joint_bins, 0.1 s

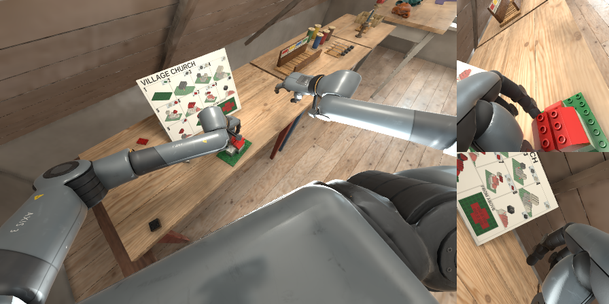R joints -55 84 30 123 38 -14 16, 498 -478 199, 46 -27 -85, 83 47 31, 36, tips 17 10 123, 27 82 125, 6 43 75, -13 41 66. L joints 66 14 -81 92 38 -54 50, 482 -226 74, 0 -3 -100, -62 79 -2, 26, tips 15 -16 123, 26 -72 125, 6 -45 64, -14 -43 57. Torso joints 602. Camera 113 -30 603, 49 -23 -84, -43 -90 0

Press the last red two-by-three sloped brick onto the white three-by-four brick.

128 128 128 128 128 128 128 96 128 128 128 128 128 128 128 128 128 128 128 128 128 128 128 128 128 128 128 30 128 128 128 128 128 128 128 128 128 128 128 128 128
